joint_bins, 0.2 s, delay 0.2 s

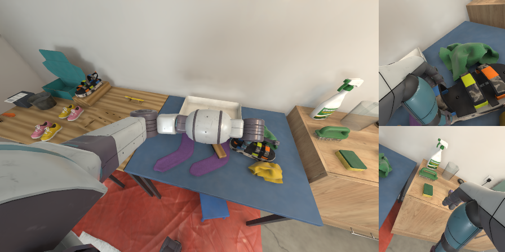R joints 24 143 -43 122 17 9 109, 491 -591 331, 0 0 -100, 100 0 0, 119, tips 21 -14 152, 30 130 154, 6 130 155. L joints 77 26 -74 107 22 -90 81, 688 -39 63, 0 -3 -100, -99 -14 0, 55, tips 21 -19 153, 34 -95 155, 9 -94 154. Torso joints 478. Base. Head 29 49. Camera 186 37 658, 58 32 -75, 48 -88 0

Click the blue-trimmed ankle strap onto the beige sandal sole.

128 128 128 128 128 128 128 255 128 128 128 128 128 128 128 128 128 130 128 130 130 130 125 127 125 129 129 129 128 127 128 128 127 128 128 128 128 128 128 128
